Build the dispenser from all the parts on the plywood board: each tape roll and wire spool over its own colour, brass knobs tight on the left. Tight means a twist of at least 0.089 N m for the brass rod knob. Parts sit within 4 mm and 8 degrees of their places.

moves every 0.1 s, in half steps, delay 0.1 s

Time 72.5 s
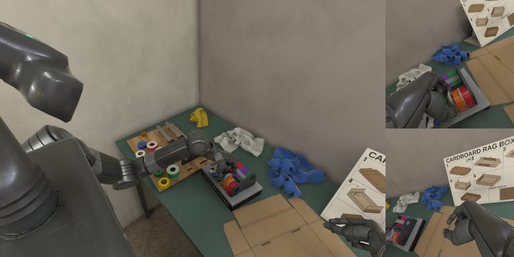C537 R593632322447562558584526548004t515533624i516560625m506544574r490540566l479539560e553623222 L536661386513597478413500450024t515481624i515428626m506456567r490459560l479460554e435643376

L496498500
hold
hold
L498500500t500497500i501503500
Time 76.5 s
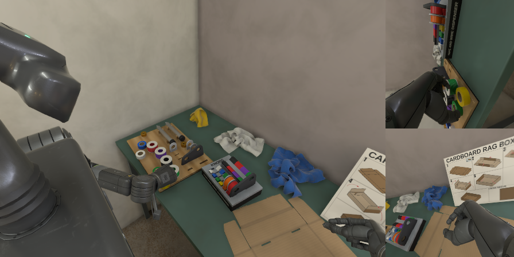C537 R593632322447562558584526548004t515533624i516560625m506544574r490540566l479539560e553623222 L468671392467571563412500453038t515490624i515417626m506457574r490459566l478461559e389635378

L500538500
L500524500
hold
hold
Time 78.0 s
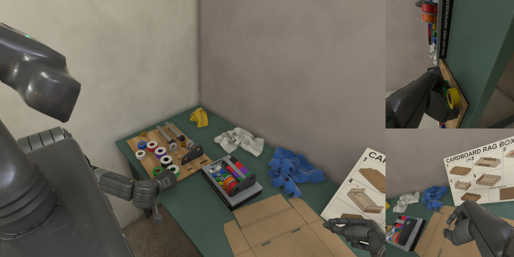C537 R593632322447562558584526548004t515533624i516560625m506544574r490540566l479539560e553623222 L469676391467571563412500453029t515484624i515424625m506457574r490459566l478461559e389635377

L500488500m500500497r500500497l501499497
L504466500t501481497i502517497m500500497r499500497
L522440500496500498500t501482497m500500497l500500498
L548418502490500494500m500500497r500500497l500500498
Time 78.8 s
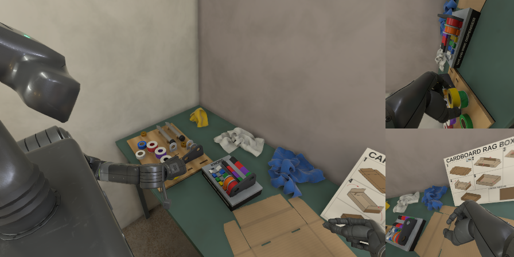C537 R593632322447562558584526548004t515533624i516560625m506544574r490540566l479539560e553623222 L485658391477583551411503455027t515483624i515425625m506456566r490459559l479459553e405639381

L606482508450506464500e550510500
L600494508450506462500
L590498508448504462500m500499498r499499499l500499499
L580502510448504462500
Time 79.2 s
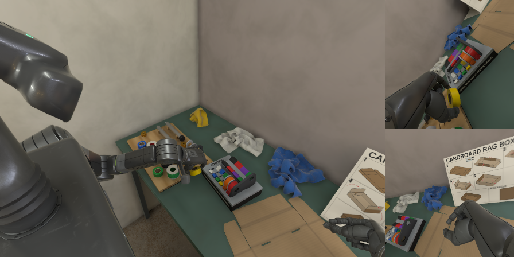C537 R593632322447562558584526548004t515533624i516560625m506544574r490540566l479539560e553623222 L507655392499598520410508456027t515483624i515425625m506456564r490458557l478459552e414641380

L568504510448504462500
L558508510450506464500
L548510508450506464500
L540514508450504464500
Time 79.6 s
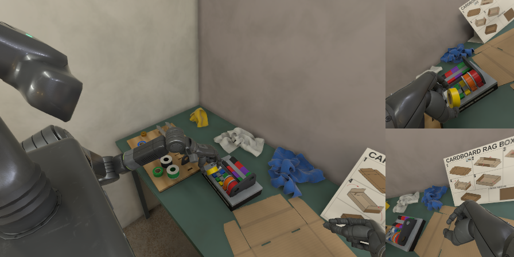C537 R593632322447562558584526548004t515533624i516560625m506544574r490540566l479539560e553623222 L522656392523596485411514456028t515483624i515425625m506455562r490458556l478458551e417642378

L534516508450504464500
L530520506452504466500
L524522504460502472500
L518528500472502480500
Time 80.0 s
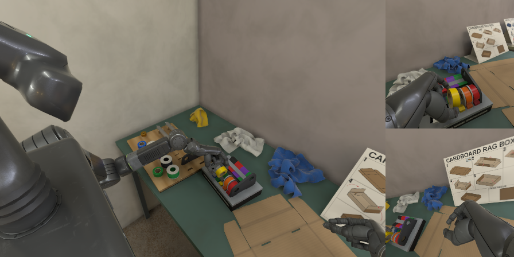C537 R593632322447562558584526548004t515533624i516560625m506544574r490540566l479539560e553623222 L530659392542578454414519453028t515483624i515425625m506455562r490458556l478458551e417644376

L512524496484500488500
L506518496492500494500
L500508496
L498502498500500498500
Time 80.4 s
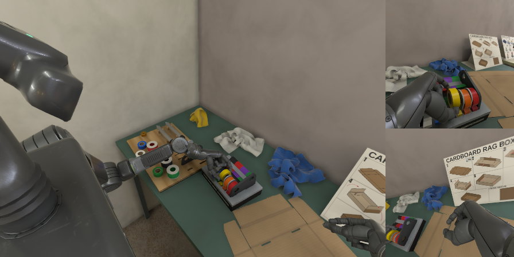C537 R593632322447562558584526548004t515533624i516560625m506544574r490540566l479539560e553623222 L532663391548569446415520451028t515483624i515425625m506455562r490458556l478458551e419646373

hold
hold
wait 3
L496498498
hold
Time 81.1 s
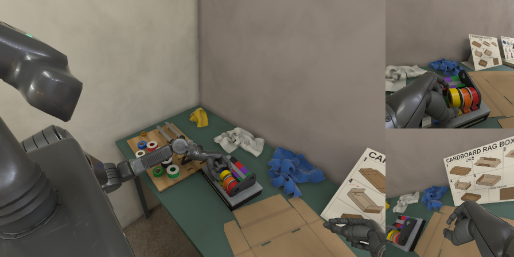C537 R593632322447562558584526548004t515533624i516560625m506544574r490540566l479539560e553623222 L532663391548569446415521451028t515483624i515425625m506455562r490458556l478458551e419646373

hold
hold
L500502494498500500500
L502506490496500498500
L502510490
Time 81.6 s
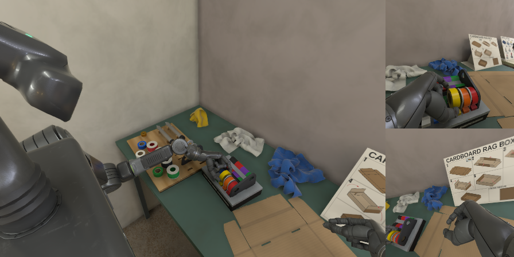C537 R593632322447562558584526548004t515533624i516560625m506544574r490540566l479539560e553623222 L533664390548569446415521451028t515483624i515425625m506455562r490458556l478458551e419646372

L500508494
L498504498
L498500500
hold
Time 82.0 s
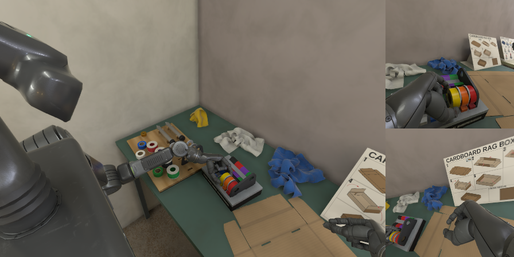C537 R593632322447562558584526548004t515533624i516560625m506544574r490540566l479539560e553623222 L533665389549568445416521451028t515483624i515425625m506455562r490458556l478458551e419647371

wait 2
L498498500502500498500t500491499i501509499
Lt501500500i500501500
L498498500502500496500t500501500i500499500
Lt500502500i500499500
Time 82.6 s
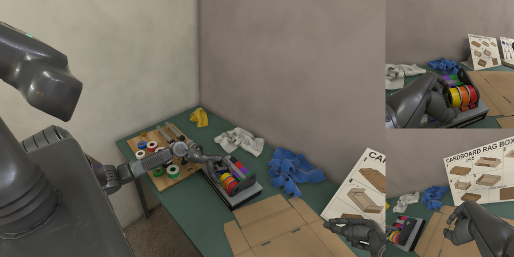C537 R593632322447562558584526548004t515533624i516560625m506544574r490540566l479539560e553623222 L533665390549568446416522451030t515484625i515423626m506455562r490458556l478458551e418647371

Lt500502500i500498500
L496494502t500502500i500498500
L490478510502500500500t500504500i500495500m500501504r500500503l501502502
L482460526504500502500m500502507r500501504l500501502
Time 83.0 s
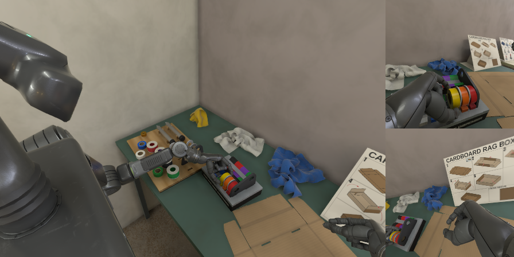C537 R593632322447562558584526548004t515533624i516560625m506544574r490540566l479539560e553623222 L533665390550568446416523451033t515486625i515421626m506455562r490458556l478458551e418647372

L468440552508496510500m500502507r501503504l500501504
L454430576512494520500m500500506r500501505l500501503
L438442598516492524500m500499505r500500504l501503504
L430462612518492526500r500500504l501502503
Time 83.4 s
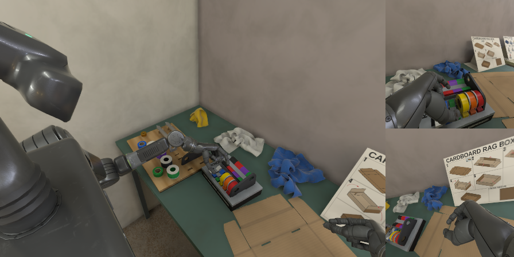C537 R593632322447562558584526548004t515533624i516560625m506544574r490540566l479539560e553623222 L526654401545575452415519450037t515489625i515417626m506457571r490460562l478460555e414639382

L426482618518492526500r500500502l501501503
L424490622516492526500m500500501r500500502
L424504618516492524500
L428516616518492524500l500499501
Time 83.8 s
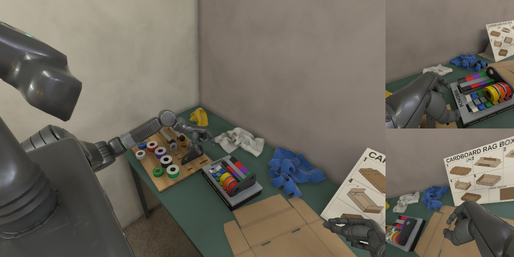C537 R593632322447562558584526548004t515533624i516560625m506544574r490540566l479539560e553623222 L511651425533587464416510447038t515489624i515417626m506457574r490460565l479461559e409629392

L432534608518490526500
L440546596518492526500
L454548570514494520500
L470540544510496514500
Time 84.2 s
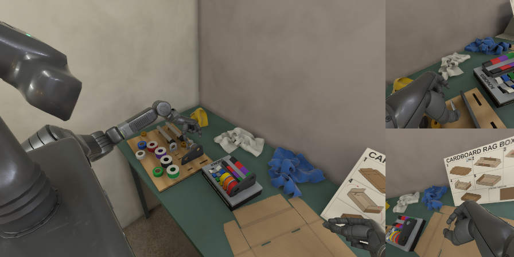C537 R593632322447562558584526548004t515533624i516560625m506544574r490540566l479539560e553623222 L498659446520595475418502443038t515489624i515417626m506457574r490460566l479461560e408624397

L486524522506496508500
L494512510504498504500
hold
L498500500
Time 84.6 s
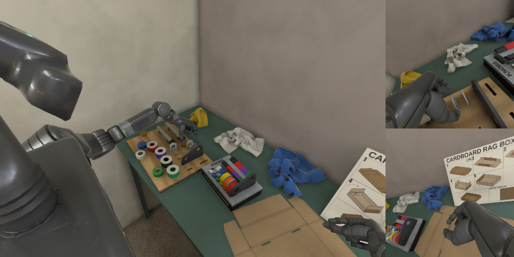C537 R593632322447562558584526548004t515533624i516560625m506544574r490540566l479539560e553623222 L495664451515597479419500442038t515489624i515417626m506457574r490460566l479461560e409624397

L498498498
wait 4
L500496498
hold
hold
L500510498500498502500t500499500i500501500
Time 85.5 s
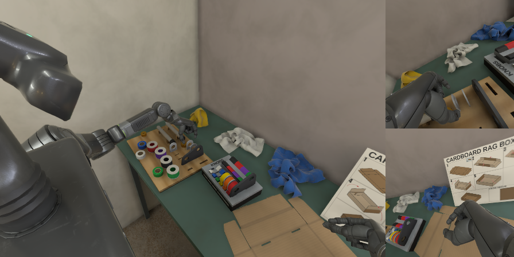C537 R593632322447562558584526548004t515533624i516560625m506544574r490540566l479539560e553623222 L495664451515597479419500442038t515489624i515417626m506457574r490460566l479461560e409624397

L500522498t500495500i500505500m500500498r500500499l500500499
L500530498t500498500i500502500m500500501r500500501l500501500
L498528498t500497500i500503500m500500501r500501500
L498518498t500499500i500500499r500500501l500500501
